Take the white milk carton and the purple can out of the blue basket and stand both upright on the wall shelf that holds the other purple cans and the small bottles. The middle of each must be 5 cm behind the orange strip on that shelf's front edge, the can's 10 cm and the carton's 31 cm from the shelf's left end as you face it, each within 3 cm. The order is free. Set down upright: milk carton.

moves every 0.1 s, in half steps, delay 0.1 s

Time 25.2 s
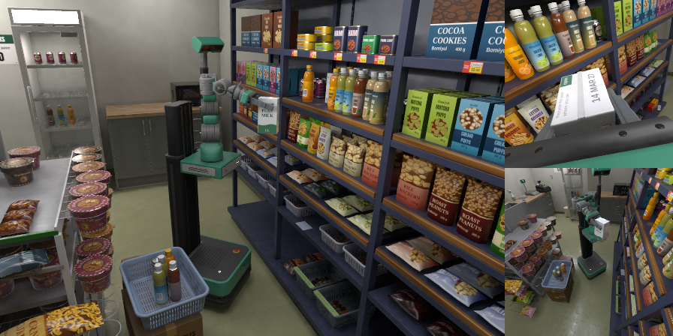C520 R532571668593531479478500403058e440556760

R601436633500478498500
R599438635498476498500
R597442635500476500500
R595444635500476500500
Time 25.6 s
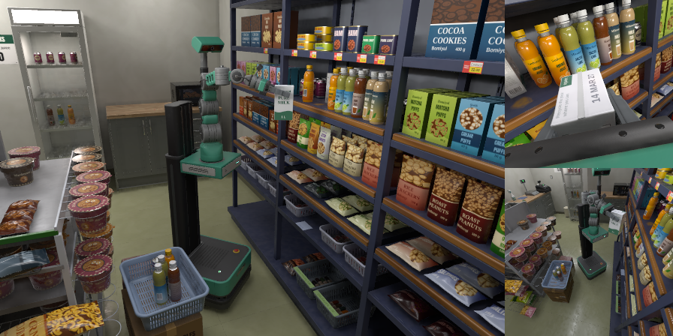C520 R552560692595531492492500400058e440555765

R595450633500474500500
R593456630500472498500
R589460620500470498500
R586468608500470498500
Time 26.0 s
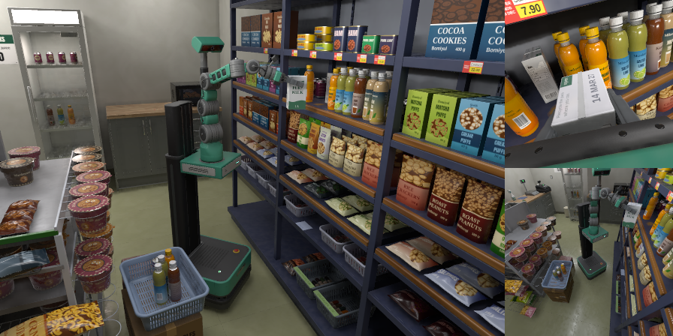C520 R568552714595532506506500400058e442555763

R584476592500468498500
R582488578500468498500
R578498559500470498500
R572504543500476498500
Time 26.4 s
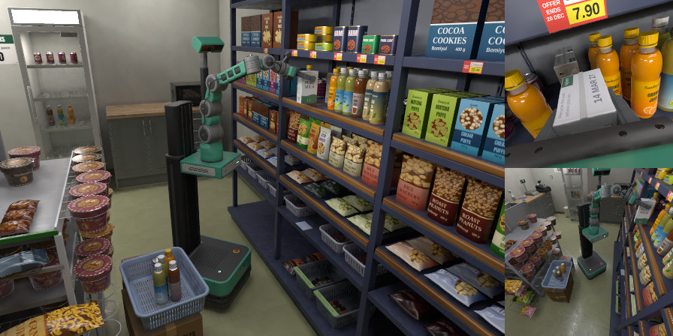C520 R585548732592532524526500403058e453557754

R564506528502484498500
R555506521502490498500
R544504515
R531502510
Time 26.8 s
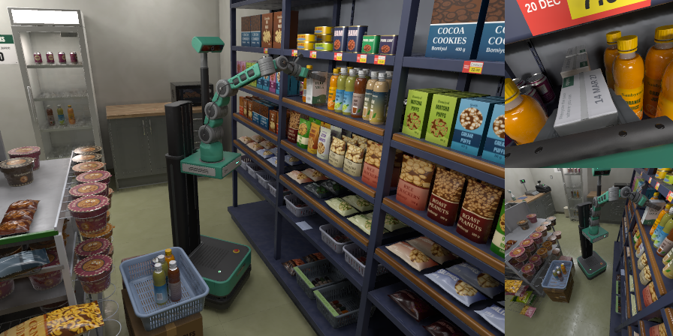C520 R597550739588531536537500407058e467563746

hold
R502496502
hold
hold
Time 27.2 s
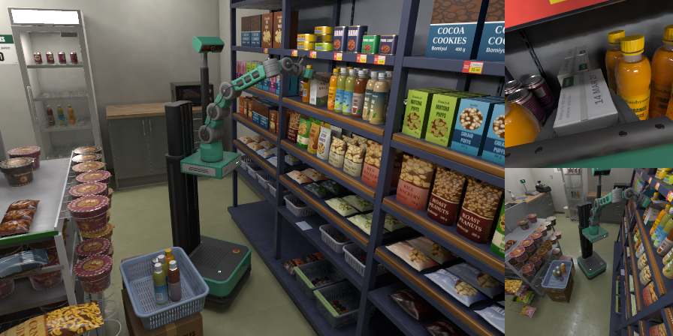C520 R602550741588531536538500408058e471565744

hold
hold
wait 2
R498498500
R498502500
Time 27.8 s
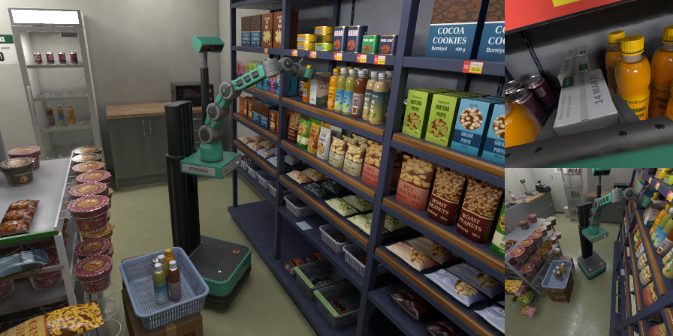C520 R602550741588531536538500407058e471565744

R498506500
R496508500
R496508500
R496506500
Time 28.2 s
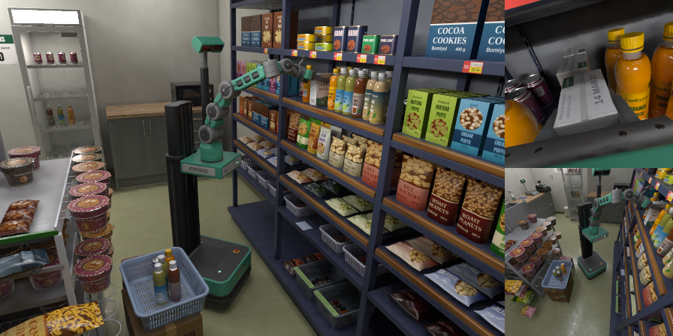C520 R602552741588531536538500407058e470564745

R496506500
R498510500
R498494500
hold
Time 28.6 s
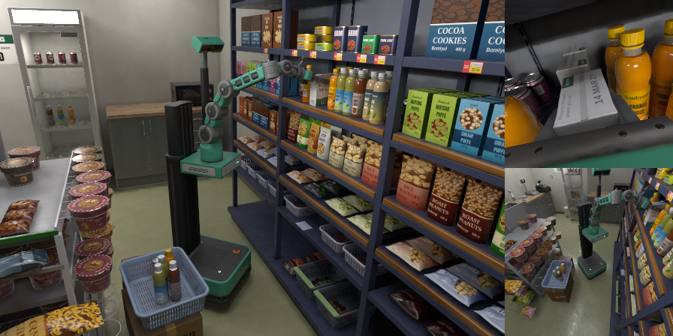C520 R602553741588530536538500407058e469563746

hold
hold
hold
hold
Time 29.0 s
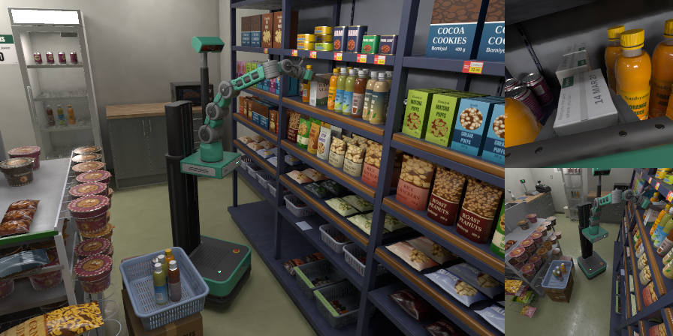C520 R602553741588531536538500408058e469564746

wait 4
R498500500500500500518
hold
hold
R498498500
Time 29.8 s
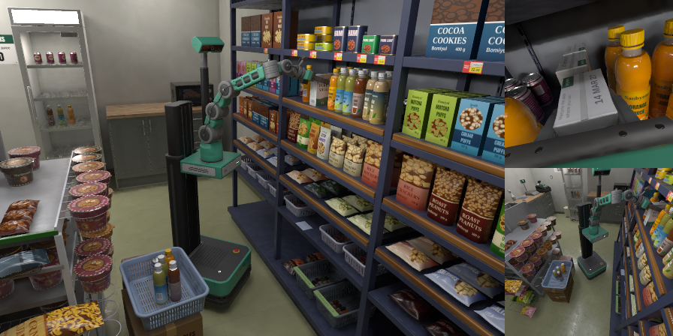C520 R602553741588530536538500407060e469564746

hold
hold
R496502497
R483502492
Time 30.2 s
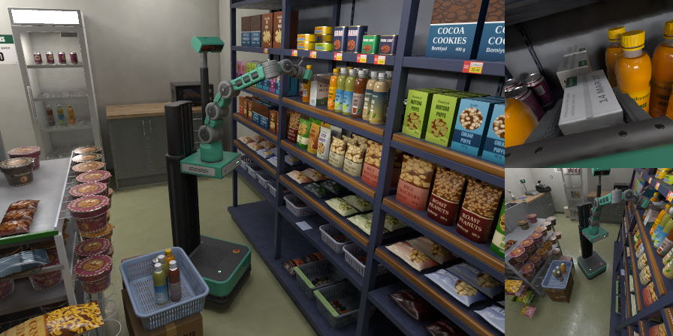C520 R602552741588530536538500408076e469564746

R466500486
R449498478
R434498472
R421498463500502500500
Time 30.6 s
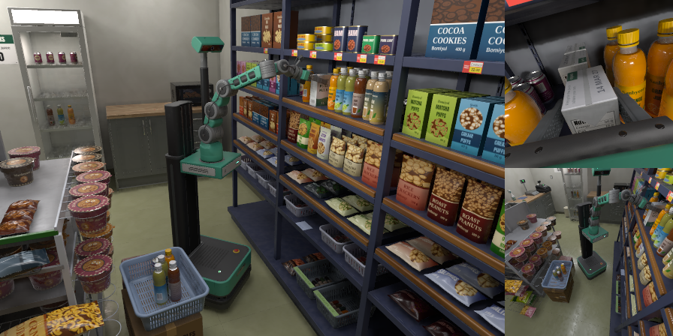C520 R596552739588530536538500407076e465562747

R412498461500506502500
R410496459498512502500
R419496464498516502500
R434498468500516500500
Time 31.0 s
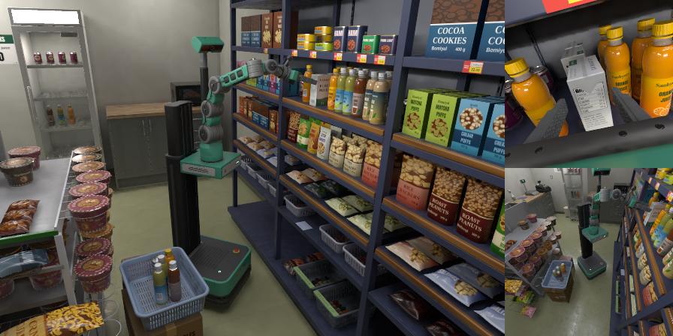C520 R581552732589530533534500406076e454558751

R453500478500512502500
R476500487
R493500495
R500500500500500500500
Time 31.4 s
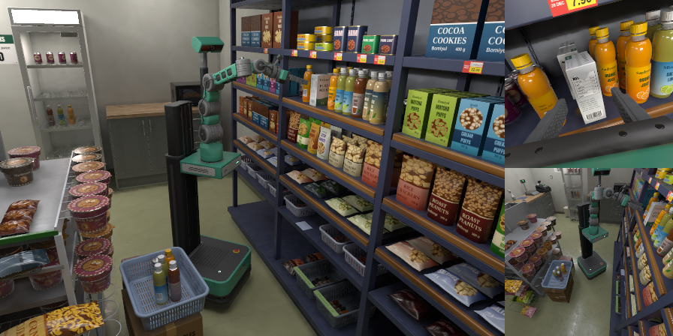C520 R571552727592531525527500404076e446556758

hold
R500500500
R500500498
R494510483498504502500
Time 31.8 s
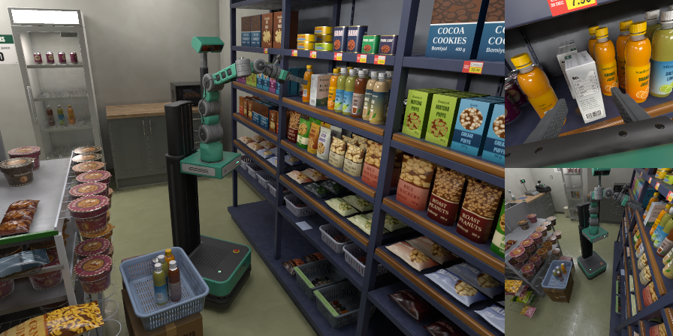C520 R571552727592531525527500404076e446556758

R483524462499510506500
R470544433497516510500
R459562412498520512503
R449578396498522514500
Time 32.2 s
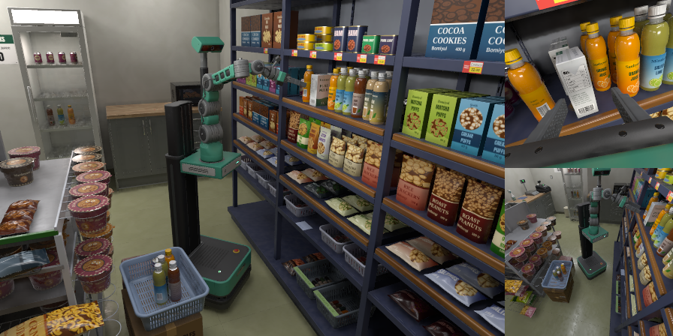C520 R568555721592534520522500402076e445556758

R440584389498524516504
R433588385498524516500
R429590386498522514500
R426590390498520514500
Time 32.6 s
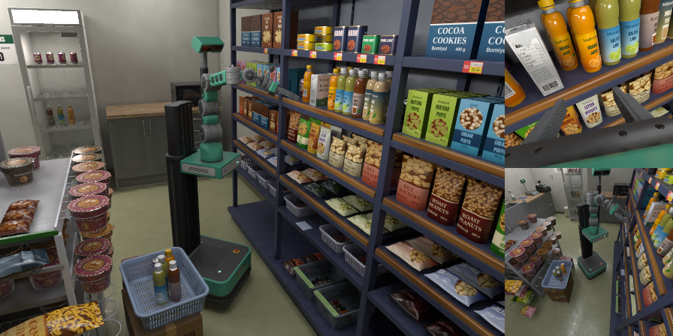C520 R555572699590543505505500400080e442556759

R424592395499518512500
R423592397499518512500
R419594397501516510503
R415594402501516510500
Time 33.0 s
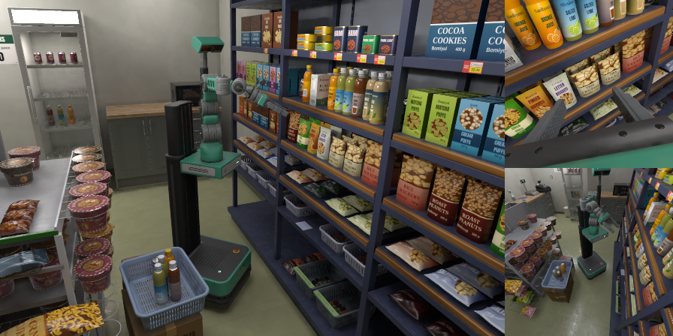C520 R542587682587549496496500400080e442557757

R414596406501514508500
R412596412499514508500
R410596412499512508500
R409596417501512508500
